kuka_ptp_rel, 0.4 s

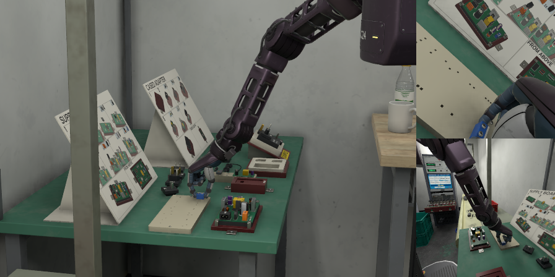R joints 40 61 -107 64 -27 -18 142, 387 -460 27, 0 0 -100, 94 -34 0, 7, tips 13 25 104, 13 53 105, 6 37 60, -8 34 54, -18 33 48. Torso joints 869. Base. Camera 642 1290 579, -15 -96 -22, -99 15 1

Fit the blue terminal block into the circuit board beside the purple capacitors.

PTP_REL {A1 1.40, A2 7.57, A3 -3.67, A4 19.03, A5 3.27, A6 -11.79, A7 -5.13}
GRIP(0.0)
SET_thumb({thumb_x 0.3, thumb_y 1.0, thumb_z -0.4})
SET_index({index_x 0.9, index_y -1.1, index_z -0.4})
SET_middle({middle_x 0.1, middle_y 0.2, middle_z -3.2})
SET_ring({ring_x 0.0, ring_y 0.0, ring_z -2.4})
SET_little({little_x 0.1, little_y 0.4, little_z -2.7})
